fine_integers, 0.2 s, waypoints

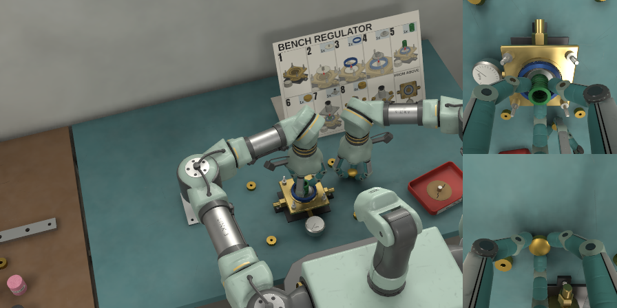R 523 -156 19, 0 0 -100, -87 50 0, 23, tips 0 -19 146, 16 10 146, -17 10 146. L 481 0 86, 0 0 -100, 87 49 0, 25, tips 0 20 146, 18 -10 146, -18 -10 146. Base. Camera -473 340 1523, 61 -10 -79, -26 -96 -7
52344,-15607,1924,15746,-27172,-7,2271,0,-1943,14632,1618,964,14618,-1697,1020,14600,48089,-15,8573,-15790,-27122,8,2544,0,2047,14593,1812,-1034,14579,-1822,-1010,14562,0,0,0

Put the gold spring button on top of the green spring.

52243,-15580,2237,15750,-27169,-4,794,0,-1166,14341,626,411,14157,-710,458,14135,48097,-27,8565,-15800,-27130,4,3145,0,2397,14591,2111,-1185,14577,-2119,-1212,14559,-7,2,0
